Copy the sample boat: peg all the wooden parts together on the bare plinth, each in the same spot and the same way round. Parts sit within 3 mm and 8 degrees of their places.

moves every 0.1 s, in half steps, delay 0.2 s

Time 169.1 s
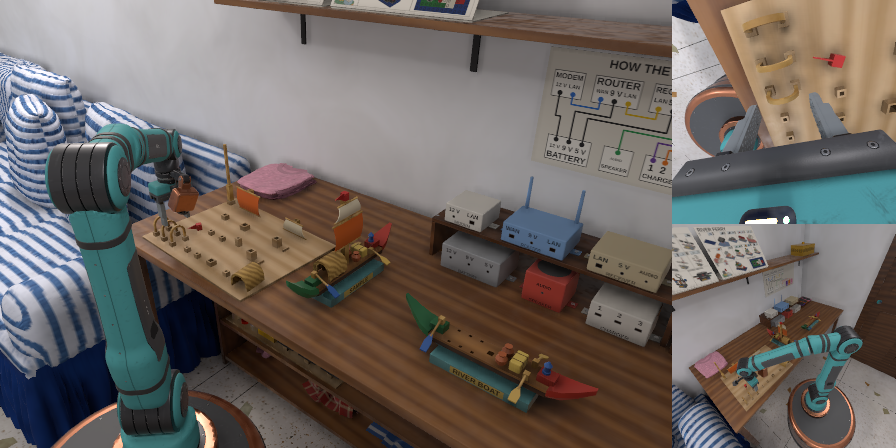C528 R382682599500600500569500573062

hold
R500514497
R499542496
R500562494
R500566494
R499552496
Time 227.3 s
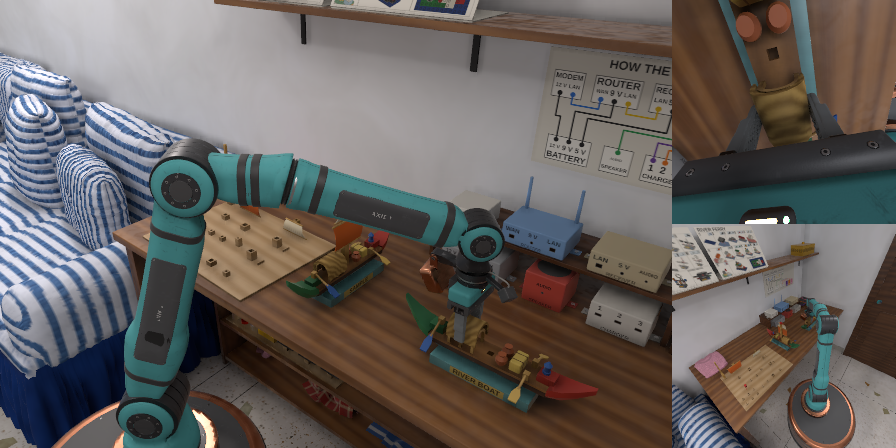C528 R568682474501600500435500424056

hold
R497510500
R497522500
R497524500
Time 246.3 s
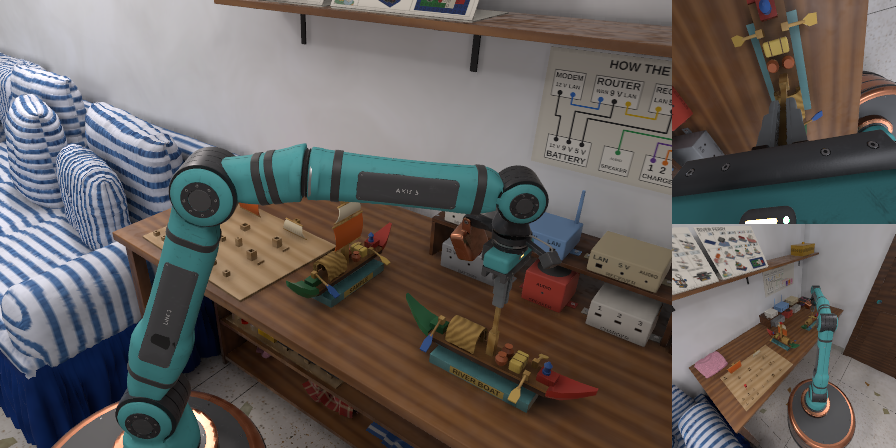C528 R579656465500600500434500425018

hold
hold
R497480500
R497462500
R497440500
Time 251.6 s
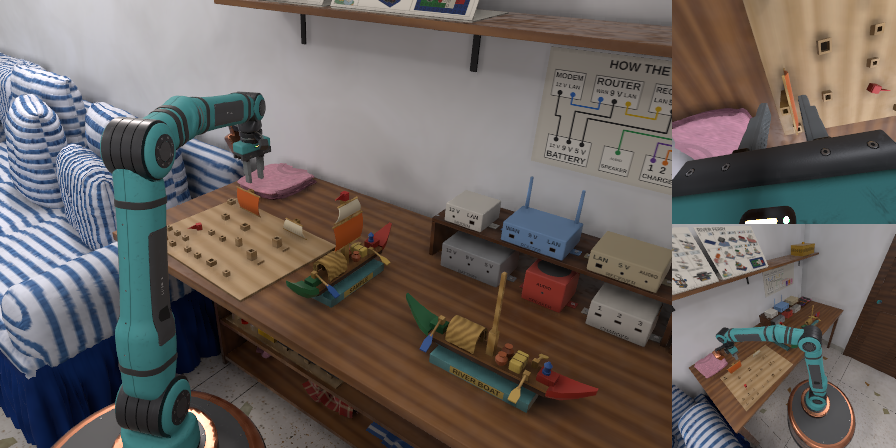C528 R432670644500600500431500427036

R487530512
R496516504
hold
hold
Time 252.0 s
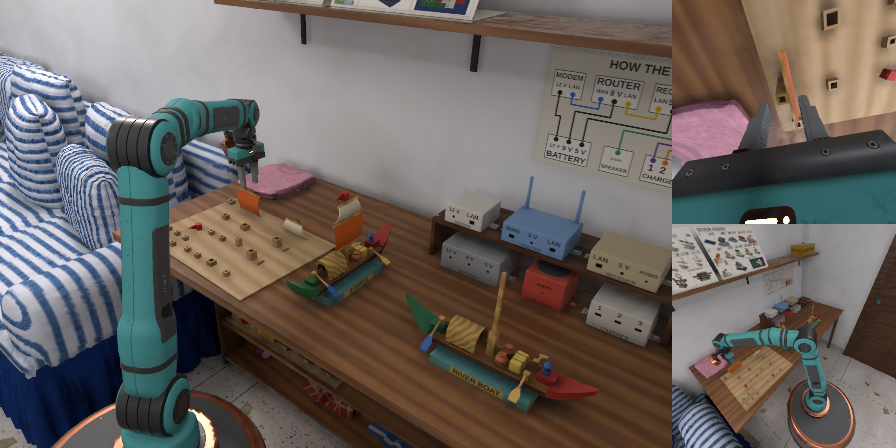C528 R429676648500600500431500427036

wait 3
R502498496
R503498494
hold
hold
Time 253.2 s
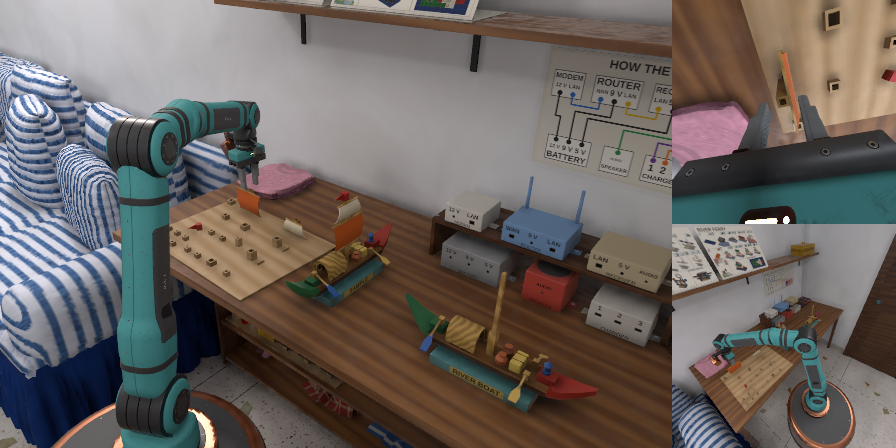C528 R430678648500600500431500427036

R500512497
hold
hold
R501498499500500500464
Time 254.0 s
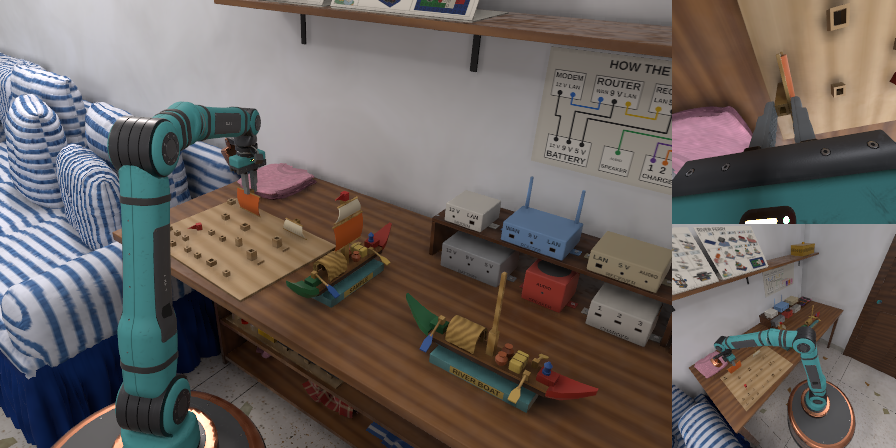C528 R430682648500600500431500427019

hold
R500488497
R500478497
R500464497
R500452497
R503430492
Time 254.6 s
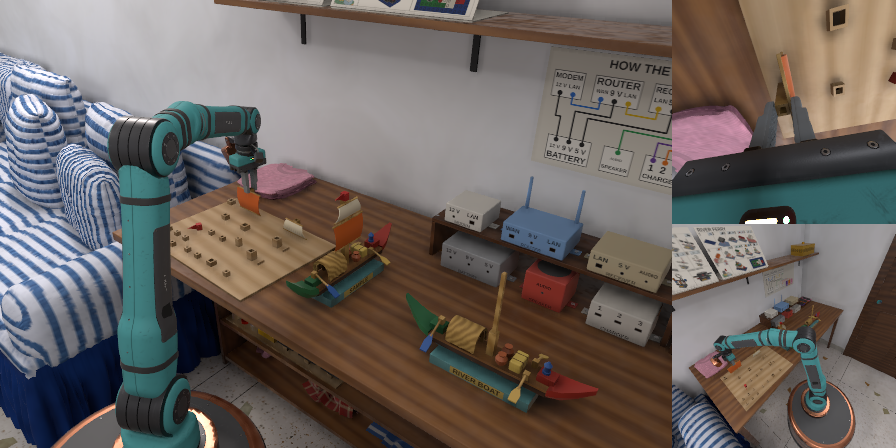C528 R430679648500600500431500427019

R512412483
R526396464
R543390446
R561396428
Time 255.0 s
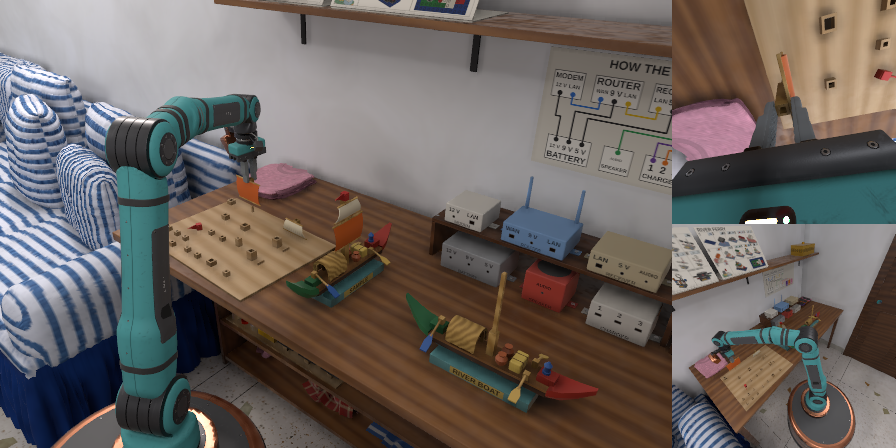C528 R431667646500600500431500427019

R575408416
R583420408
R589430405500498500500
R593436403
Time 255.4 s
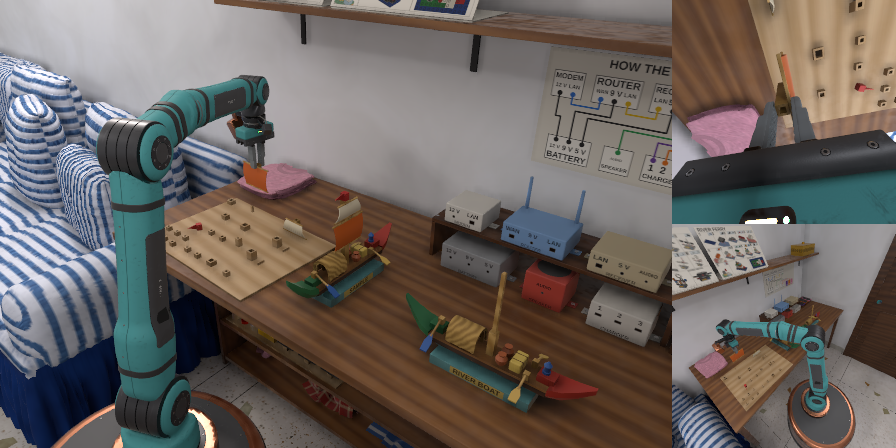C528 R442652634499600500431500427019

R598442402
R599446401
R601448403
R602448404
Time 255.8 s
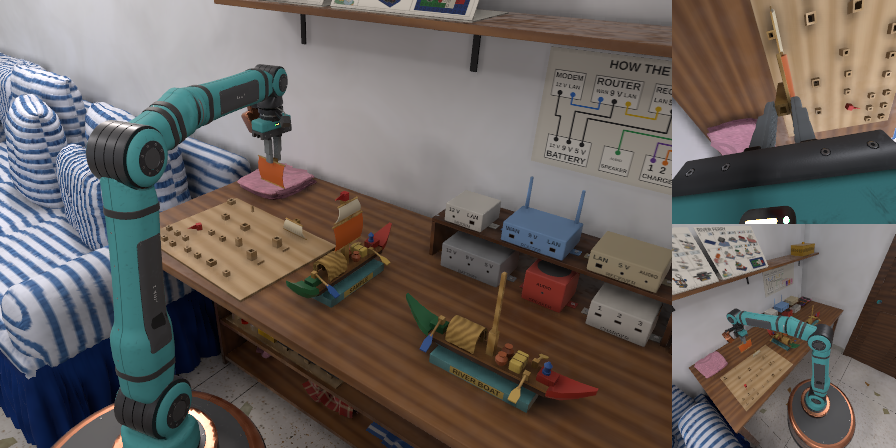C528 R457643619499600501432500427019

R602448405
R602450405
R602450405499498499500
R602450404
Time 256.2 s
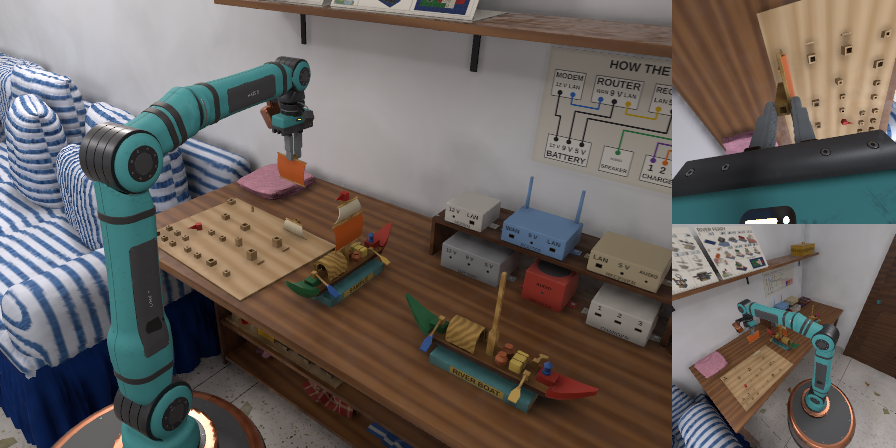C528 R474635604499600501432500427019

R601450403
R600452402
R599452401
R599456398
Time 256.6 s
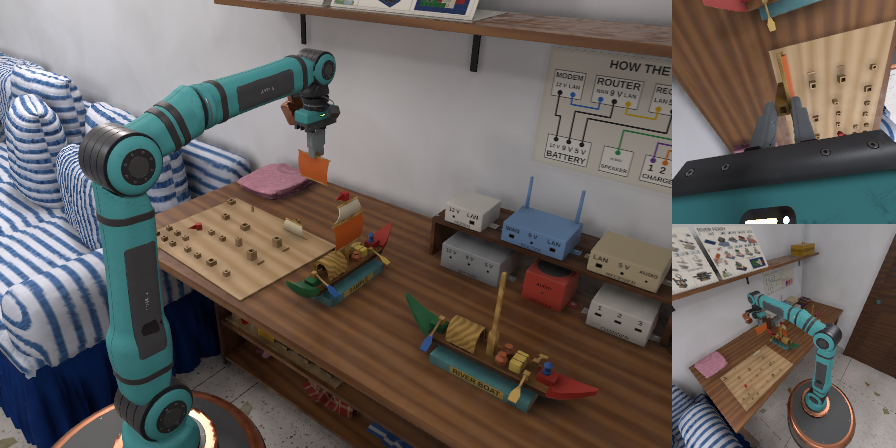C528 R490627589499600501433500426019

R598458397
R595462394
R594464392500498497500
R593468388
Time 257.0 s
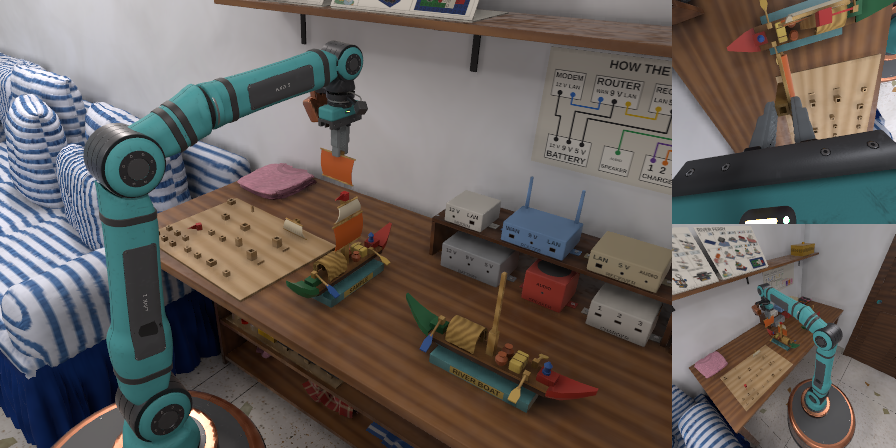C528 R506620573499600501433500426019

R590470385
R588474383
R584478381
R582482378
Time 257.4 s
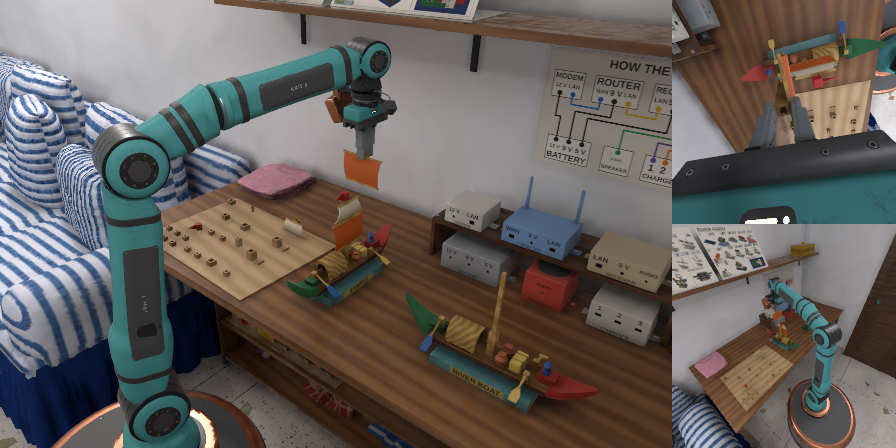C528 R520616555500600502434501425019

R579484375
R576486375
R575490374
R575492374497498497500
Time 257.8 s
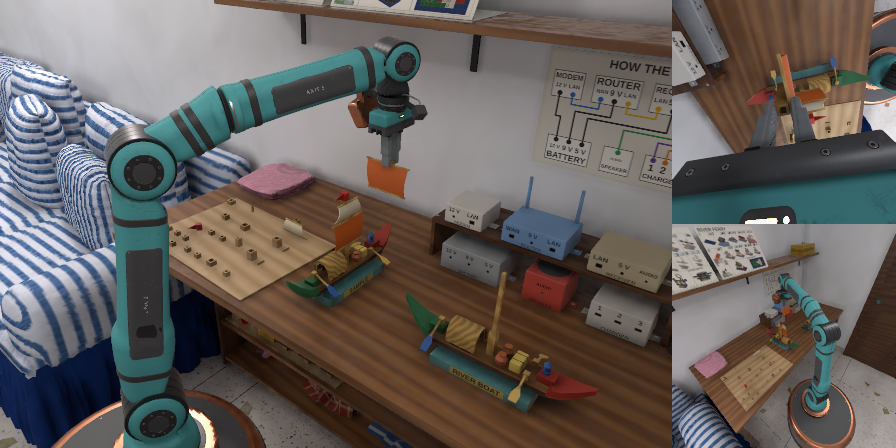C528 R533613536500600502434501425019

R574492372
R571492372
R572494373
R572494373
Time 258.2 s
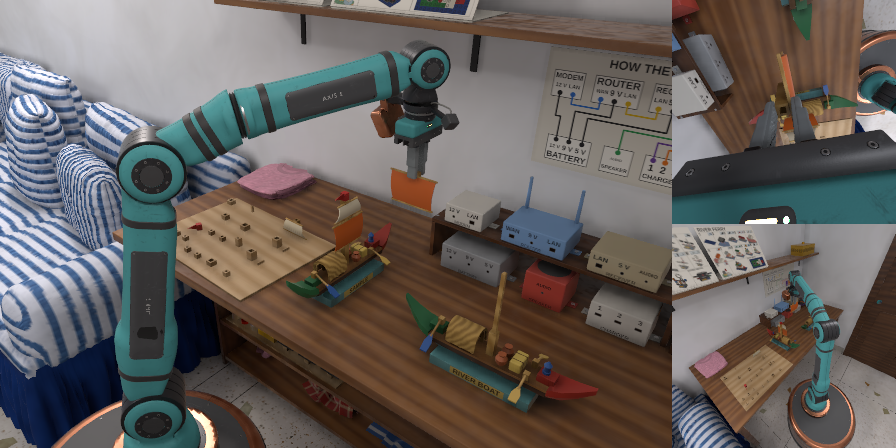C528 R545612515501600501434501425019

R574492372
R574490372
R575488373
R578488376
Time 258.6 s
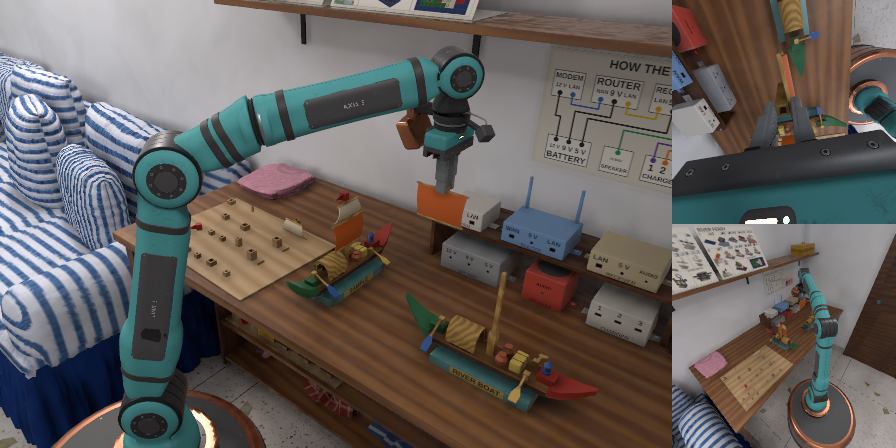C528 R557611495501600501434501425019

R578486379497498500500
R576490386
R571498396
R557512419
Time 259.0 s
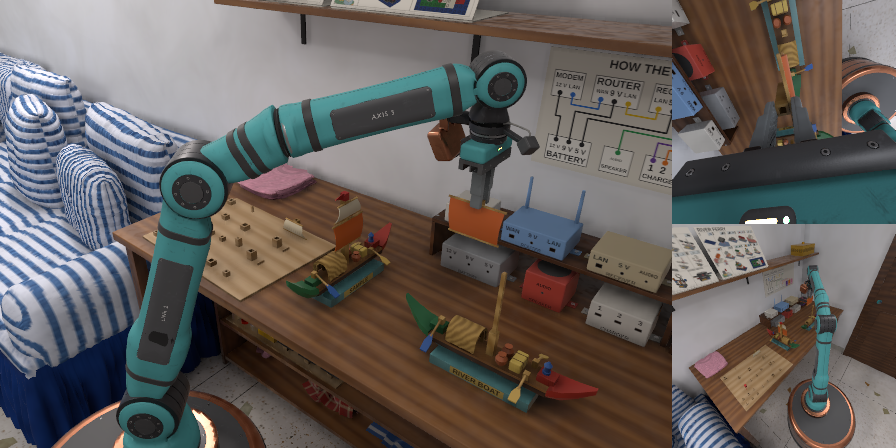C528 R570609476501600501435501424019

R540524442
R521526466
R508520485
R500512494
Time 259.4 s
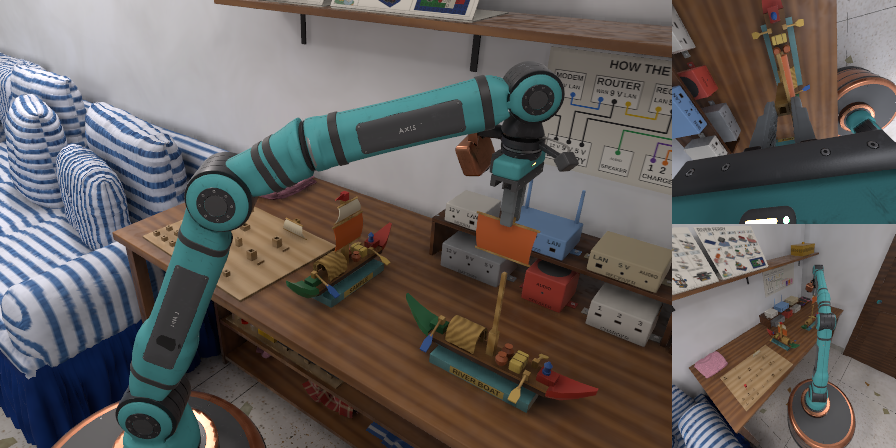C528 R578612465500600500435500424019

hold
R497500500
hold
hold
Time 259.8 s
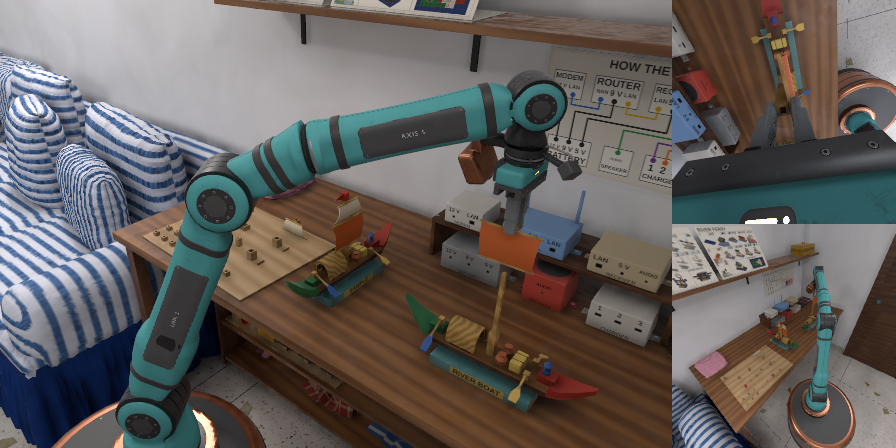C528 R579614464501600500435500424019

hold
hold
R494496502
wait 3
R496498501
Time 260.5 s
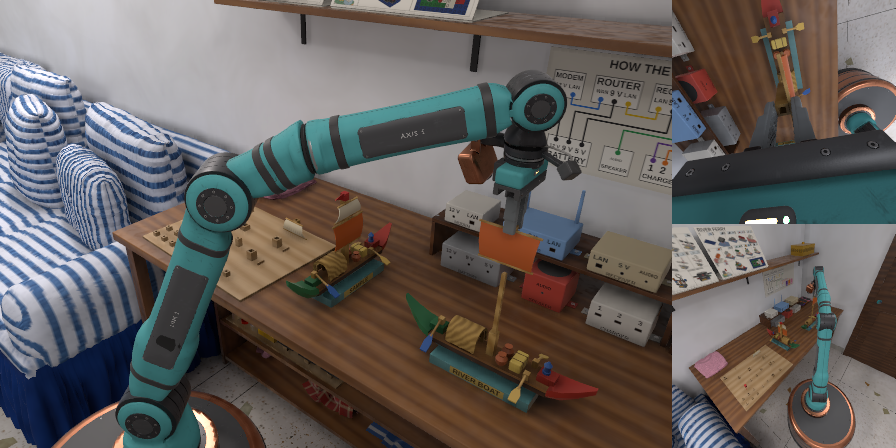C528 R579614464501600500435500424019

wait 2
R497510500
R499522498
R499524498
R497520500
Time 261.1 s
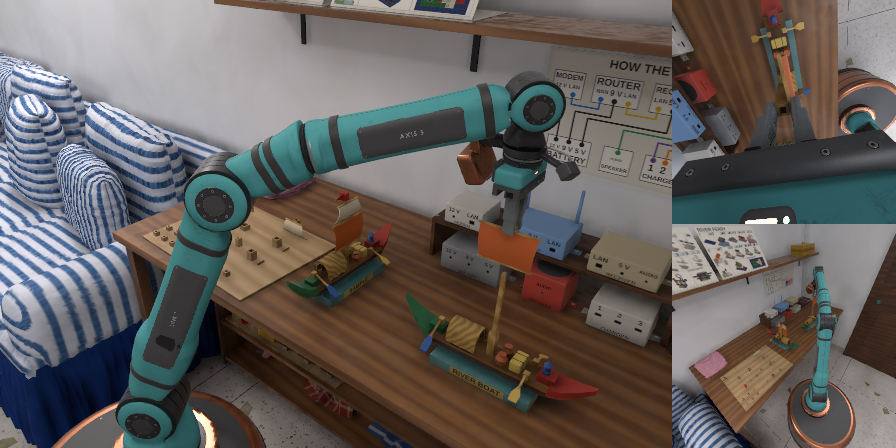C528 R579616464501600500435500424019

R497514500
R497512500502500499500
R497510500
R497510500
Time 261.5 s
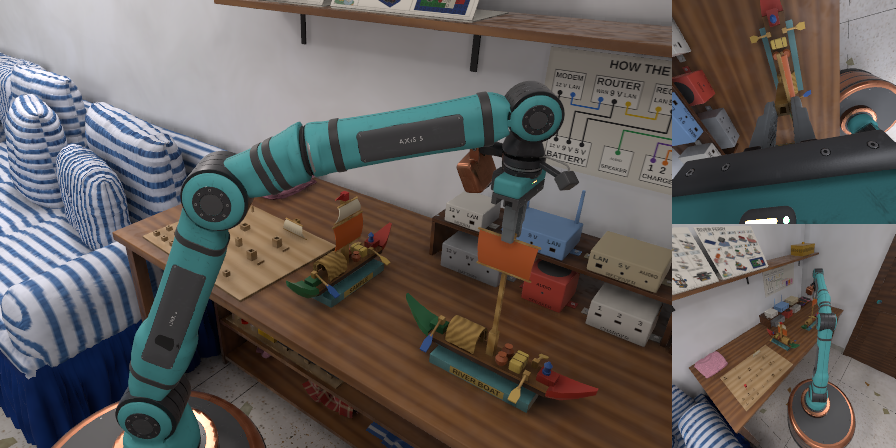C528 R579619464501600500435501424019

hold
hold
hold
hold
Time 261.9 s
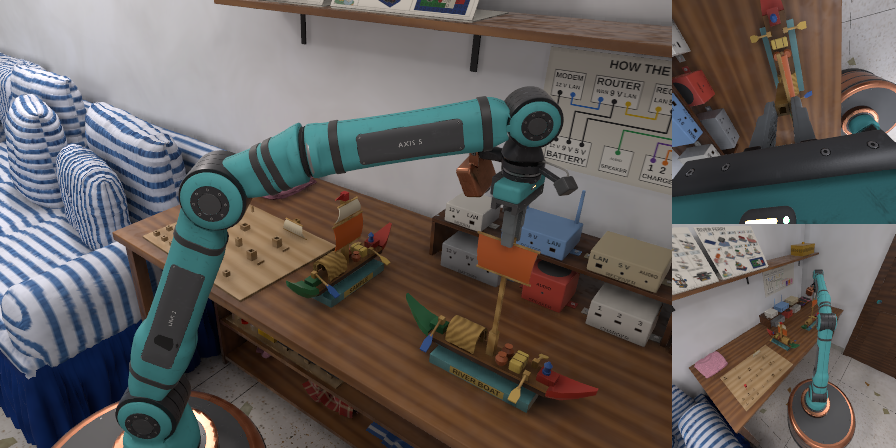C528 R579621464501600501435501424019

R496516501
R496538501
R496564501
R497582500
R497592500
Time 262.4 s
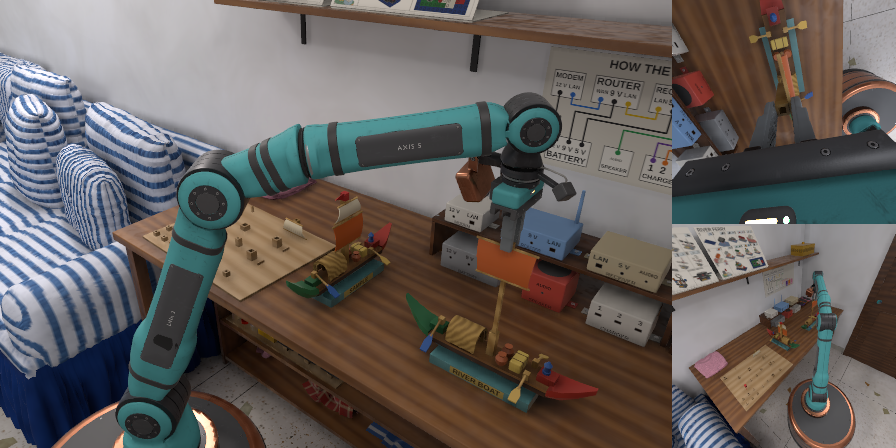C528 R579626465501600501435501424019

R497598500
R497598500
R497594500
R497580500
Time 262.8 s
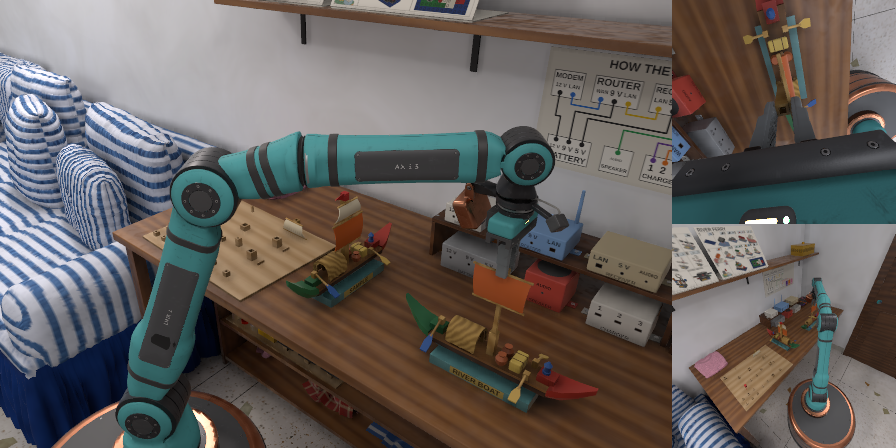C528 R579642465501600501435501424019

R496564501
R496544501
R496526501
R497512500
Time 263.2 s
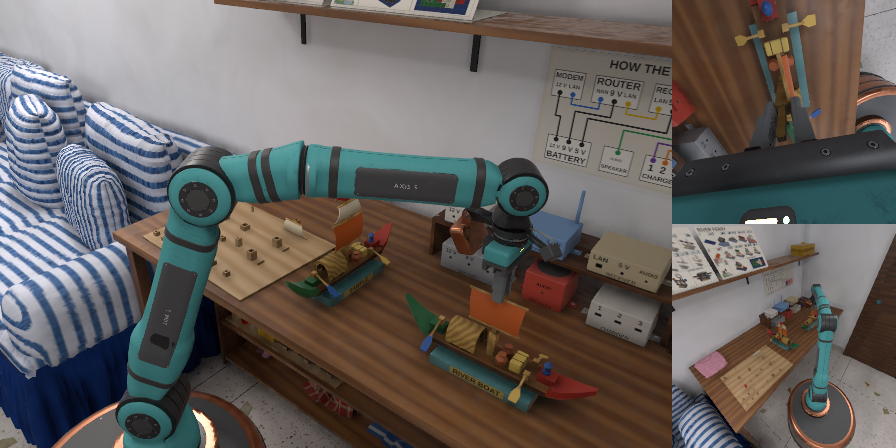C528 R579654465501600501435501424019

hold
hold
R497500500500500500510
R497500500500500500509
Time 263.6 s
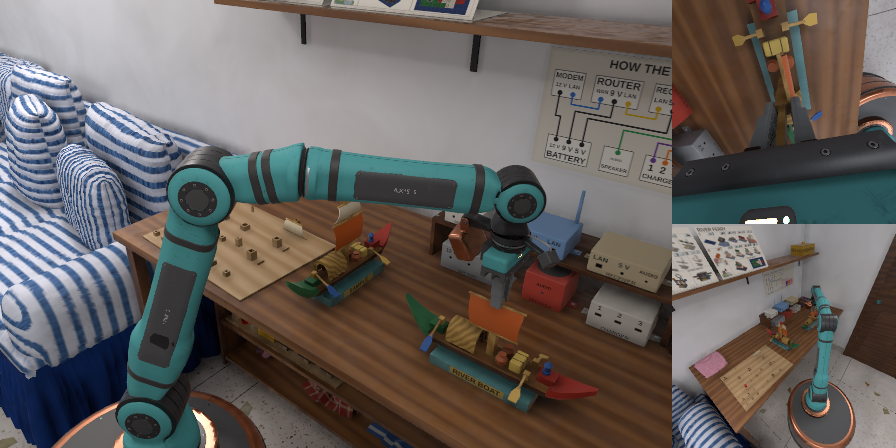C528 R579655465501600501435501424019

hold
hold
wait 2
R497480500
R497462500
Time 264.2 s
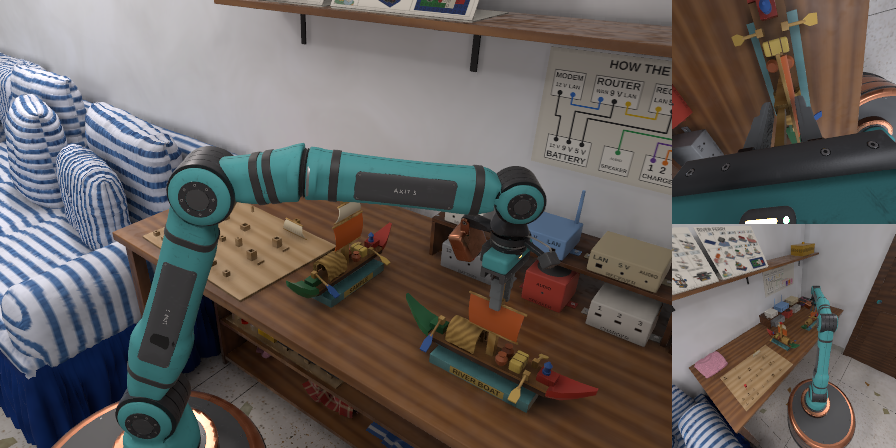C528 R579656465501600501435501424028

R497442500
R497428500
R497416500
R497410503
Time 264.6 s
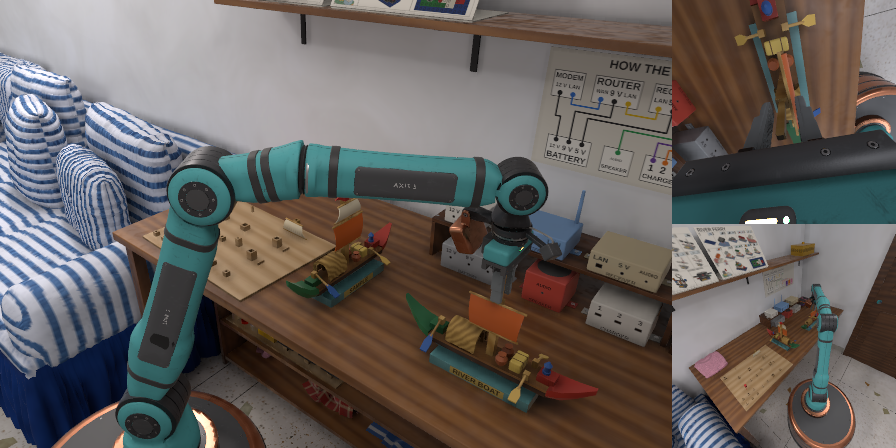C528 R579649465501600501435501424028

R488418513
R476432531
R457450560
R441466588
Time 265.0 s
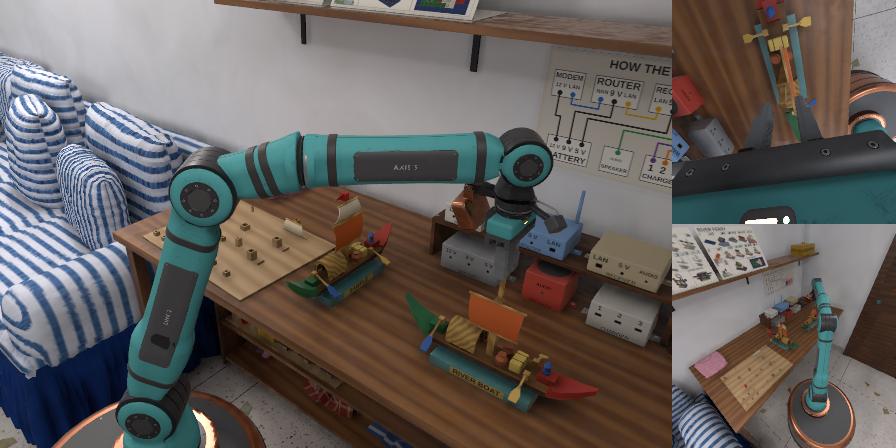C528 R577636466501600501435501424028

R428478609
R425486622500502500508
R427486628
R430486631
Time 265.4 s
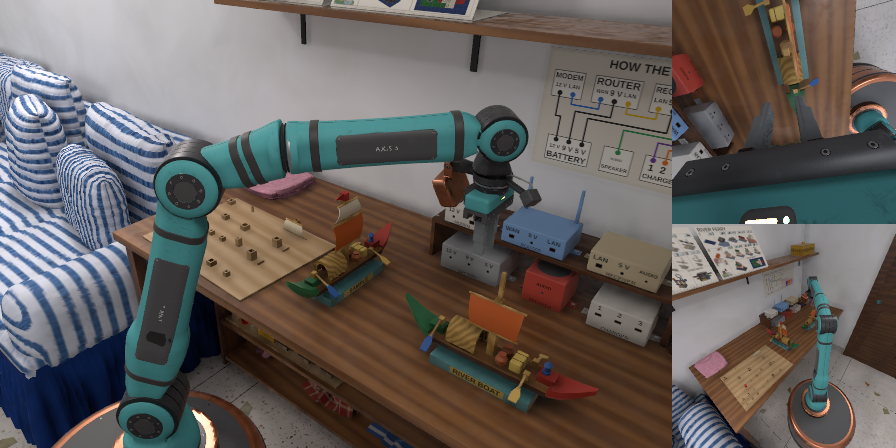C528 R568632482501600500435501424028

R432486630
R433484633501500502500
R434484632
R433484633
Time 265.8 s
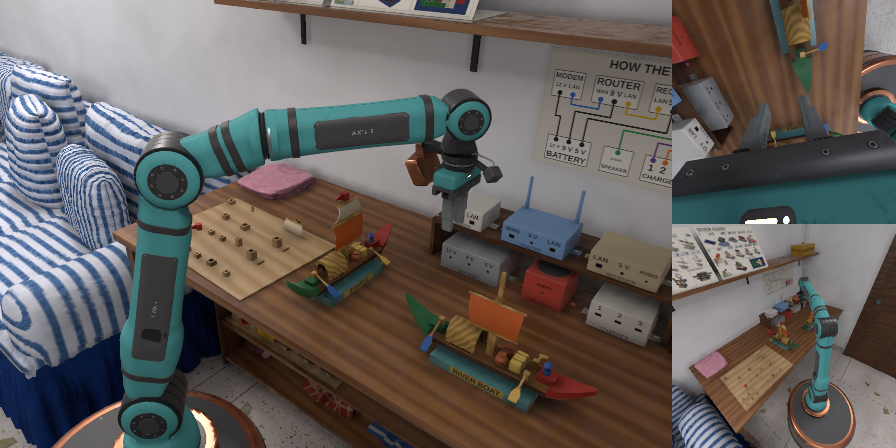C528 R557630503501600500434501425036

R431488631501502502500
R429490631
R425494630
R420496627
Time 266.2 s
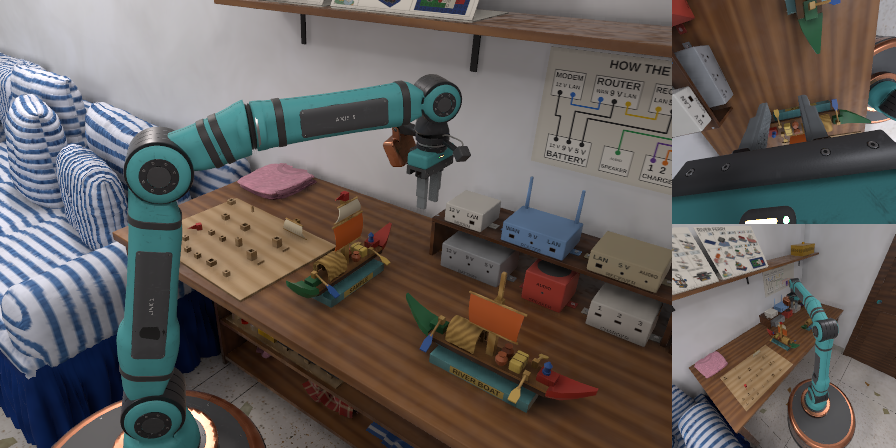C528 R547628524500600500434500425036

R416504623
R414510620
R408516617
R404520612503502500500
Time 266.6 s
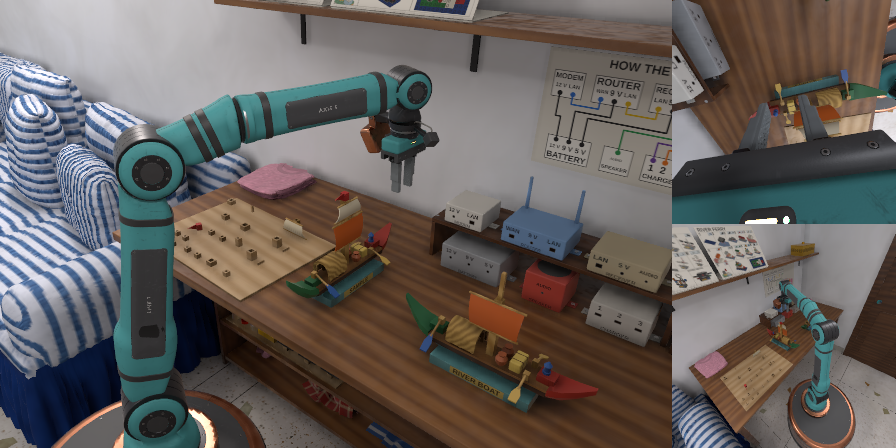C528 R534629544500600500433500425036

R400526608
R397532603
R393536599
R393540597500502500500
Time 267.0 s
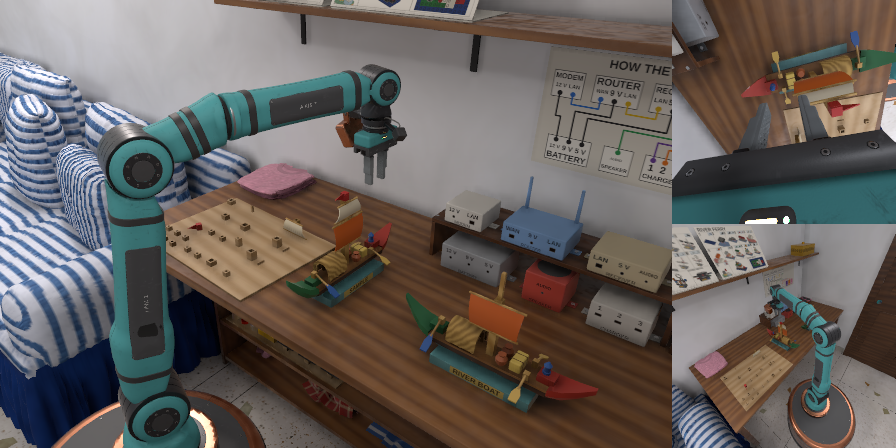C528 R519633562501600500433500426036

R393542594
R392544593
R394550592501500501500
R396554590
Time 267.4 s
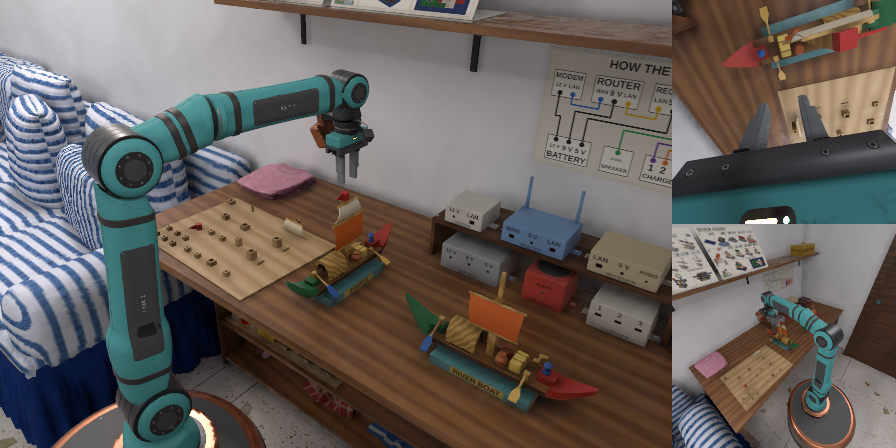C528 R502640577501600500432500427036

R400560589
R403566589501502501500
R407572588
R414582587
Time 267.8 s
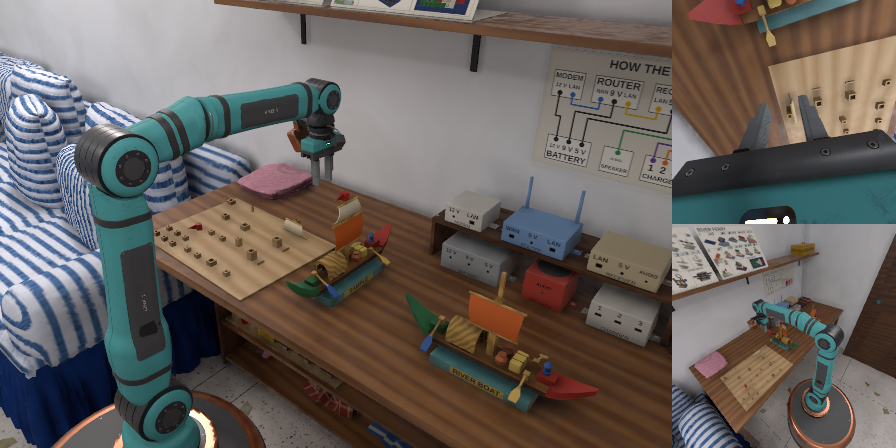C528 R486649592501600500432500427036

R424594582
R432604574
R447610558
R463608543
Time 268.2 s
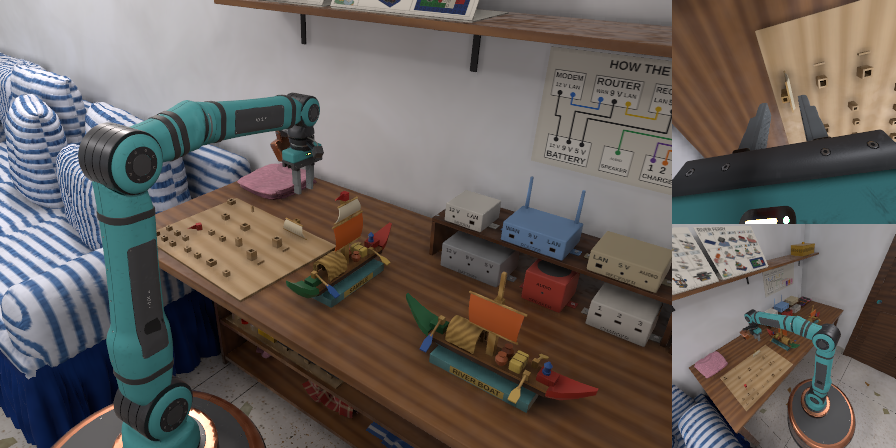C528 R473664605500600499431500427036

R479596525
R488576511
R494552503
R497534500
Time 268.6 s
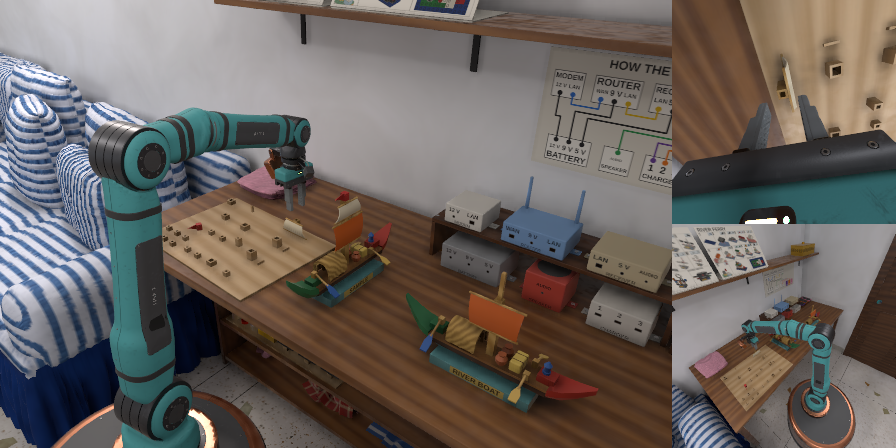C528 R469680611500600500431500427036

R499518499
hold
hold
hold
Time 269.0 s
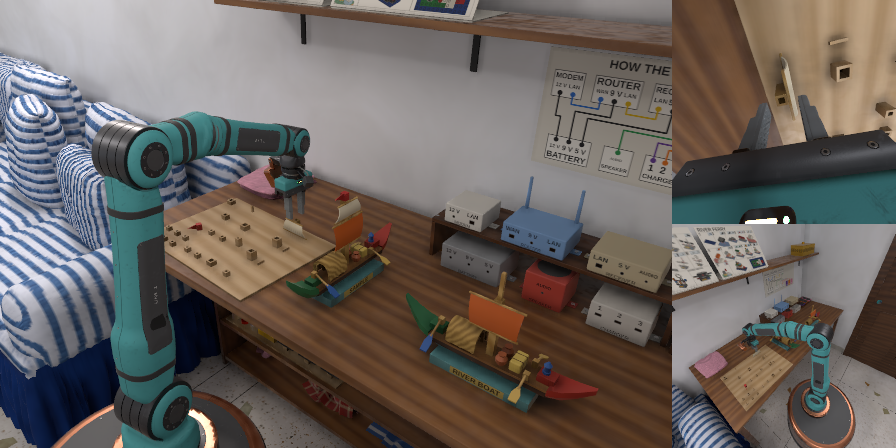C528 R468684611500600500432500427036

hold
hold
R501498499
R503498497
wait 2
R500498497
hold
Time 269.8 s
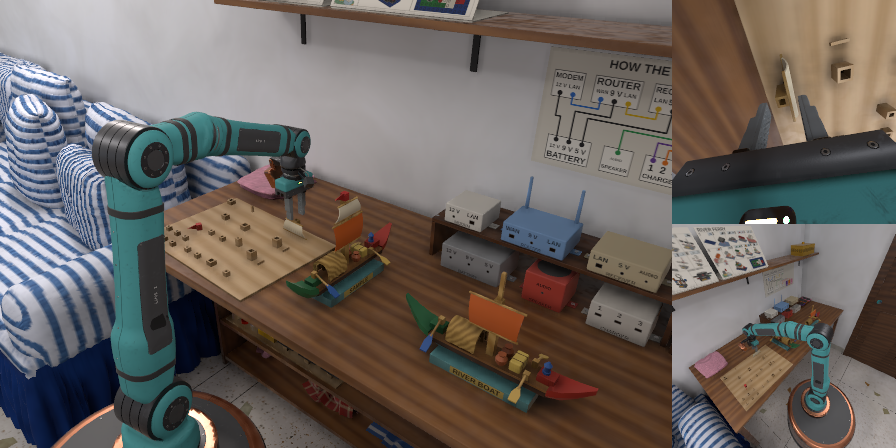C528 R469685611500600500432500427036

hold
R499514499
R499526499501500501500
R500530500
R501522499
hold
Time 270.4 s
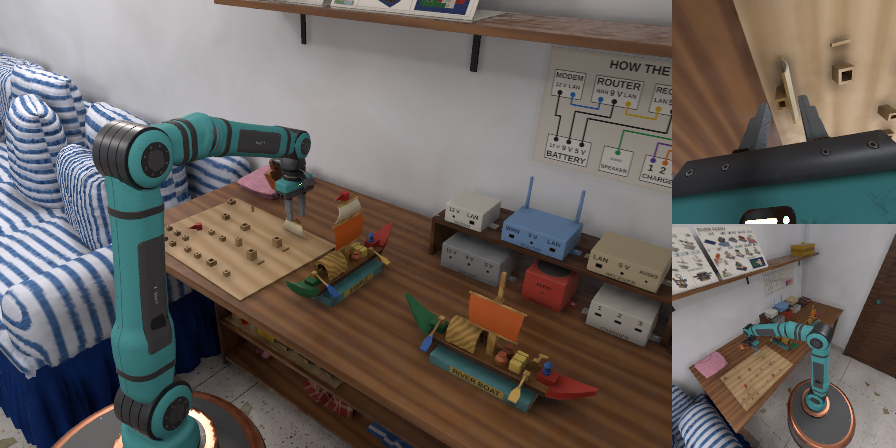C528 R469687611500600500432500427036

R500504497
hold
R499498499500500500464
R499498499
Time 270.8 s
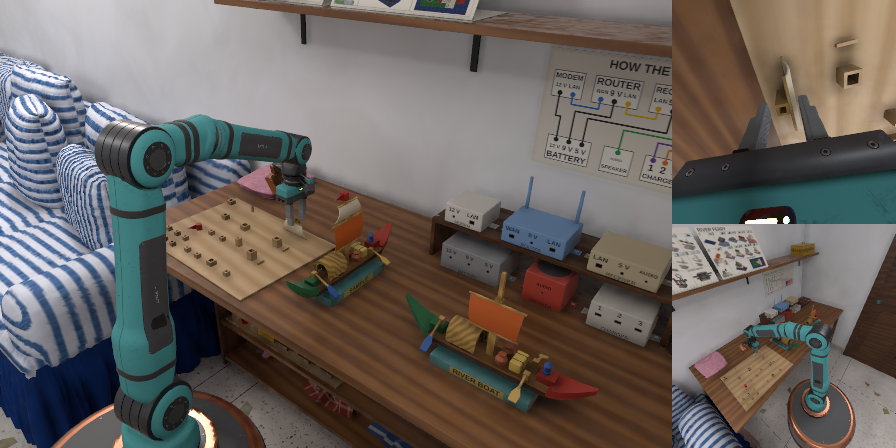C528 R469690611499600501432500427036

hold
hold
hold
hold
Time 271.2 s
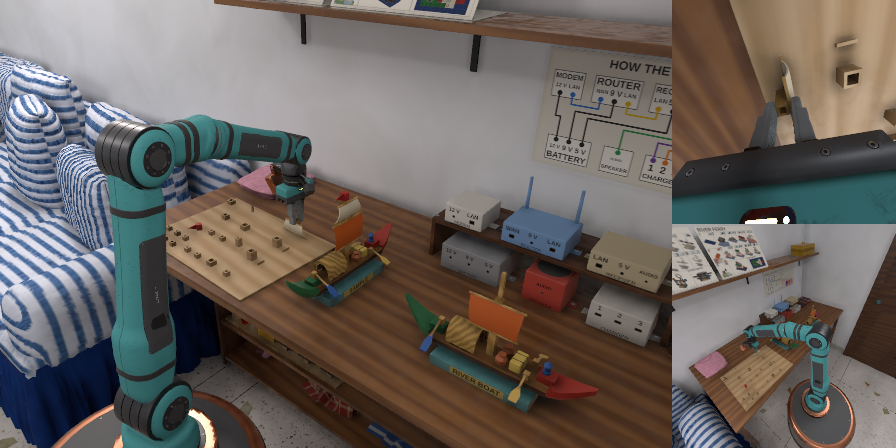C528 R469690611499600500432500427019

R500490497
R500478497
R500464497
R499452496
R502432493
R506410489
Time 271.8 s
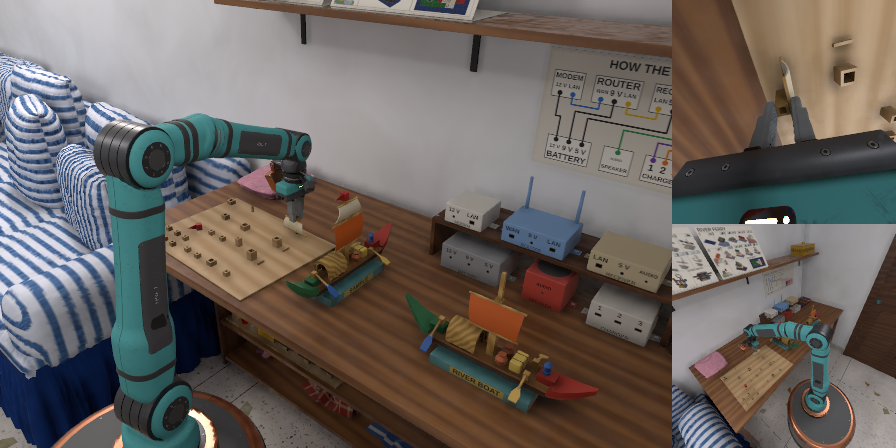C528 R469686611499600500432500427019

R516390476
R528378463
R543378446
R554384432
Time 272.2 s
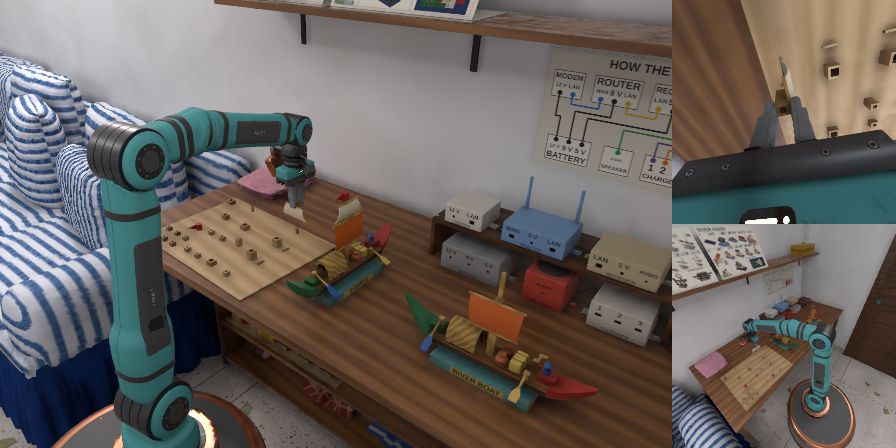C528 R471670608499600501432500427019

R567394423
R576402417
R583412413
R587418412499498499500
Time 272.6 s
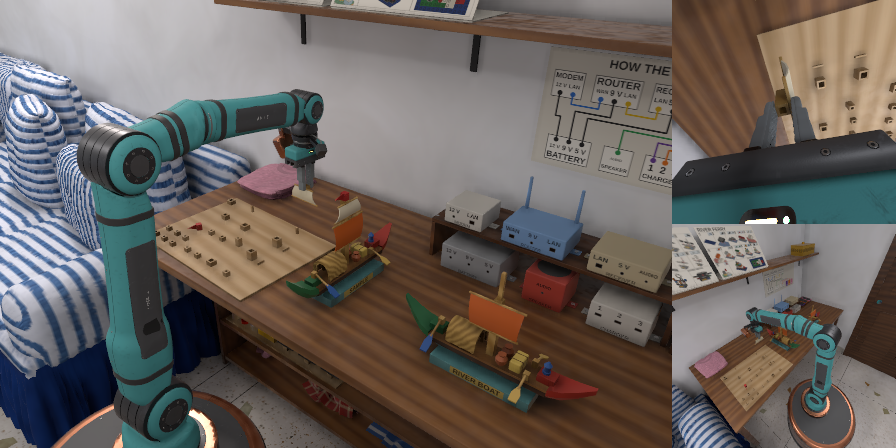C528 R481653597499600501432500427019

R592426411
R595430411
R598434409
R600438407
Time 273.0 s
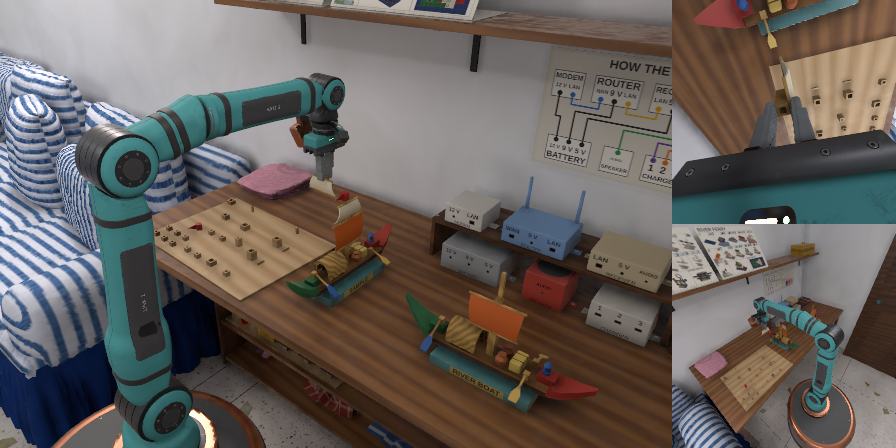C528 R495640583499600501432500426019

R601442406
R601444406497498500500
R600446405
R597450402
